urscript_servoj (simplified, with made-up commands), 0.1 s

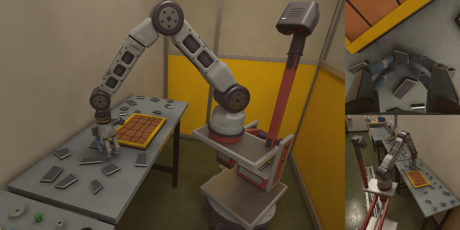R joints 27 39 105 -1 36 -120, 787 -254 14, 0 -1 -100, -6 100 -1, 37, tips 18 -27 147, 18 26 146, -18 26 146, -18 -27 146. Torso joints 361. Base. Camera 1051 477 546, -59 -68 -43, -76 65 2
servoj([0.4771, 0.6787, 1.8369, -0.0113, 0.6230, -2.1022])
rq_move(180)
set_thumb([0.018, -0.027, 0.147])
set_index([0.018, 0.026, 0.146])
set_middle([-0.018, 0.026, 0.146])
set_ring([-0.018, -0.027, 0.146])
set_torso([0.361])
set_base([0.000, 0.000, 0.0000])

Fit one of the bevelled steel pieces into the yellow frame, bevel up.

servoj([0.4768, 0.6834, 1.8380, -0.0132, 0.6170, -2.1005])
rq_move(194)
set_thumb([0.018, -0.022, 0.147])
set_index([0.018, 0.023, 0.147])
set_middle([-0.018, 0.023, 0.147])
set_ring([-0.018, -0.023, 0.147])
set_base([0.000, 0.000, 0.0002])
